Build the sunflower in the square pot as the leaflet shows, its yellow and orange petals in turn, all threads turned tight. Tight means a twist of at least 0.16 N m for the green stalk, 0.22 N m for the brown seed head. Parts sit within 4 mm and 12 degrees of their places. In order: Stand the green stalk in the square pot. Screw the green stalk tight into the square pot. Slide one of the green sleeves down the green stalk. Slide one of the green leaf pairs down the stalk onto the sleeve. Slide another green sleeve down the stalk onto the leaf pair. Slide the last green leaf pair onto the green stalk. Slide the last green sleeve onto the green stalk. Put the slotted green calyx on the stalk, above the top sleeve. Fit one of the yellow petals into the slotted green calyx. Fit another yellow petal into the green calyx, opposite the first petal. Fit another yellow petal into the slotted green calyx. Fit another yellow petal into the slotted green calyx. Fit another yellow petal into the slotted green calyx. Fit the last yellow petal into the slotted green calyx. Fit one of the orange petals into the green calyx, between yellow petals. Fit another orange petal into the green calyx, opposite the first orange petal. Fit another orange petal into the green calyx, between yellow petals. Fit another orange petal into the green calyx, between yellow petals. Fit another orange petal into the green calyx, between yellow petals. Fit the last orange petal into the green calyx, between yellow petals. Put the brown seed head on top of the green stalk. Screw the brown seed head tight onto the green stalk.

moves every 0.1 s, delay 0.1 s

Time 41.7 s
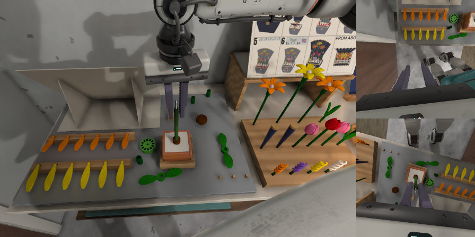C550 R498587328500600500403500474019e573516323 L405561265500600500598500521038e377500196 E478549

R500500500500444500500
R500500500500444499500e500503501
R500500500500446499482
R500500500500463500500
R500500500500485500500
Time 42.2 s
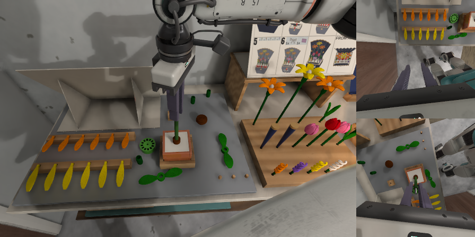C550 R498586328500600500471500404019e573519324 L405561265500600500598500521038e377500196 E478549

hold
hold
hold
R500500500500502500500
R500500500500519500500
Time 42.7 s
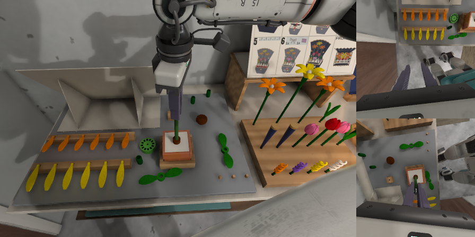C550 R498587328500600500477500403011e573520324 L405561265500600500598500521038e377500196 E478549

R500500500500541500500
R500500500500553500500e502492498
R500500500500556500500
R500500500500556500500
R500500500500556500500
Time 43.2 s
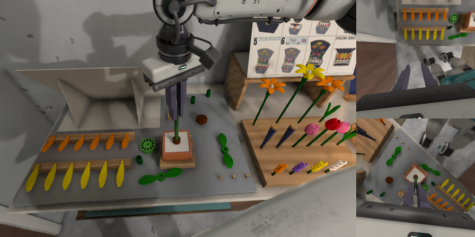C550 R498587328500600500412500452011e573517323 L405561265500600500598500521038e377500196 E478549

R500500500500556500500e500492498
R500500500500556500500
R500500500500555500500
R500500500500555500500
R500500500500556500500e499491497
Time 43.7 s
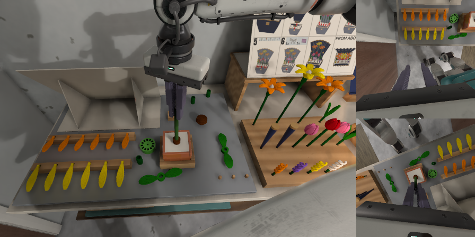C550 R498587328500600500414500552011e573514322 L405561265500600500598500521038e377500196 E478549

R500500500500556500500
R500500500500556500500
R500500500500556500500e499490497
R500500500500556500500
R500500500500556500500
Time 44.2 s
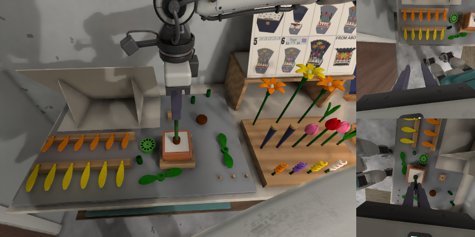C550 R498587328500600500503500600011e572510321 L405561265500600500598500521038e377500196 E478549

R500500500500556500500
R500500500500556500500e497489496
R500500500500556500500
R500500500500556500500
R500500500500556500500
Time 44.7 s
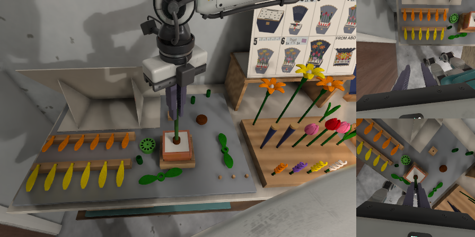C550 R498587328500600500588500547011e571505319 L405561265500600500598500521038e377500196 E478549

R500500500500555500500e496488495
R500500500500555500500
R500500500500556500500
R500500500500556500500
R500500500500556500500e494486493
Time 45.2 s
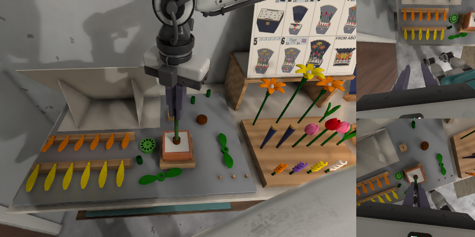C550 R498587328500600500584500447011e570499317 L405561265500600500598500521038e377500196 E478549

R500500500500556500500
R500500500500554500500
R500500500500537500500
R500500500500515500500
hold
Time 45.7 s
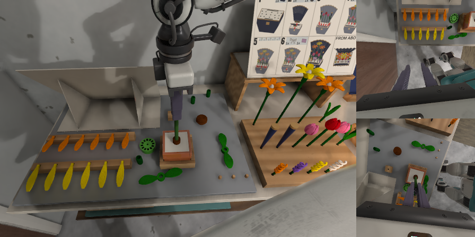C550 R498587328500600500515500401011e567493313 L405561265500600500598500521038e377500196 E478549

hold
R500500500500500500528
hold
hold
hold
hold
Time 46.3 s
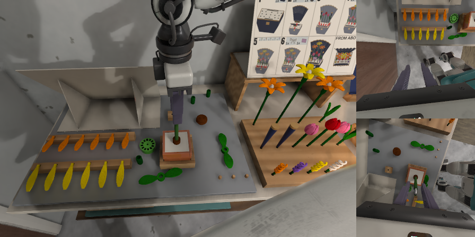C550 R498587328500600500514500401039e567493313 L405561265500600500598500521038e377500196 E478549

hold
R500501500500496500500
R500504500500487498500
R500506500501477496500
R500508500503466494500
R500510501504459494500
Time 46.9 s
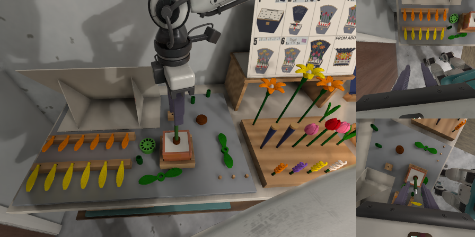C550 R498588328503600501533500406039e565494314 L405561265500600500598500521038e377500196 E478549

R500512500505456494500e491502502
R500512500506455495500
R500511500507455496500
R500511500507455497500
R500511500507455498500
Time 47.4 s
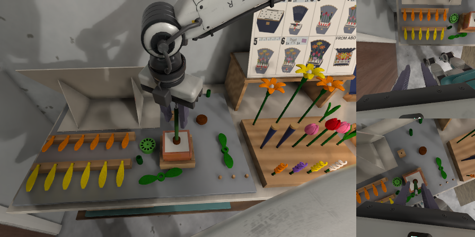C550 R498594328507598516592500460039e562496316 L405561265500600500598500521038e377500196 E478549

R500511500507455500500e516504500
R500511500505455501500e524507501
R500511500502455501500e531518504
R500512500500454500500e535529506
R500513500500454500500e531526503
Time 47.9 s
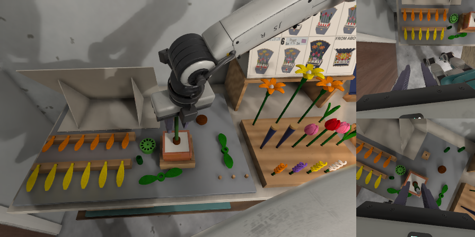C550 R498601328488596525590500543039e572501317 L405561265500600500598500521038e377500196 E478549

R500512500500454500500e525519500
R500511500500454500500e519517500
R500512500500454500500e514518501
R500512500500454500500e508518503
R500512500500453500500e502518505
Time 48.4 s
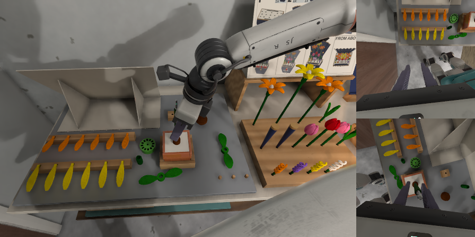C550 R498607328474596507525500597039e585513318 L405561265500600500598500521038e377500196 E478549

R500511500500453500500e497516506
R500512500500454500500
R500510500500458500500
R500509500500465501500
R500509500501475501500
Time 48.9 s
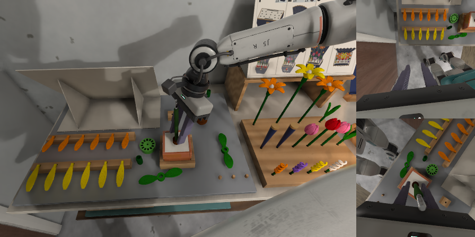C550 R498613328478596484445501583039e582522322 L405561265500600500598500521038e377500196 E478549

R500511500501487500500
R500511500500496500462
hold
hold
hold
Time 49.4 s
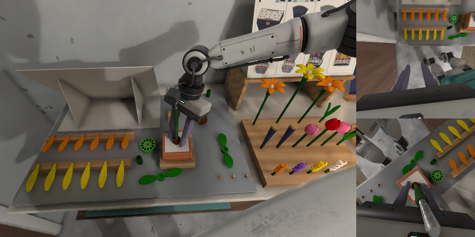C550 R498618328481596479426500568039e579526323 L405561265500600500598500521038e377500196 E478549

hold
hold
R500500500501507500500
R500500500501524499500e509490496
R500500500500538500500
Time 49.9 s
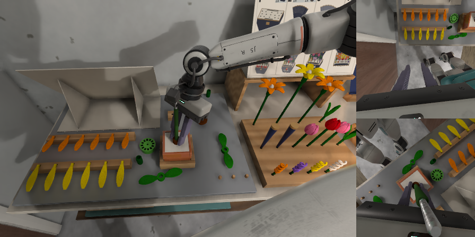C550 R498618328480596480429500571024e579526323 L405561265500600500598500521038e377500196 E478549

R500500500500543500500
R500500500499543500500
R500500500499543500500e507497497
R500500500499544500500
R500500500499545500500
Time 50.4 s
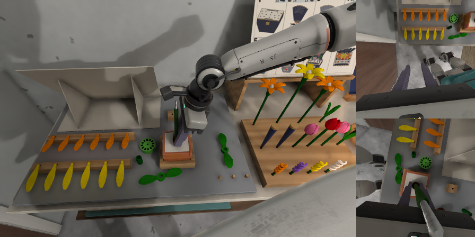C550 R498618328473596498490499600024e584521321 L405561265500600500598500521038e377500196 E478549

R500500500499544500500
R500500500499544500500
R500500500500544500500
R500500500500544501500
R500500500500544501500e473500506
